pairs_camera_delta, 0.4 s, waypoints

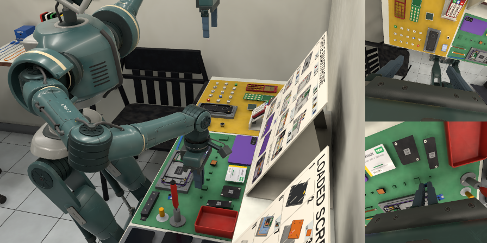R 47 171 1105, 6 86 51, -34 50 -80, 8. L 99 -330 1397, 7 86 51, -29 51 -81, 110. Base. Camera 759, -7 -86 -51

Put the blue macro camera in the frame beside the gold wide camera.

R: position x=-13 y=-47 z=+71 rotation rx=+0.1 ry=-1.7 rz=-0.6 | L: position x=+0 y=+0 z=+0 | base forward=+0 left=+0 turn_left=+0.0
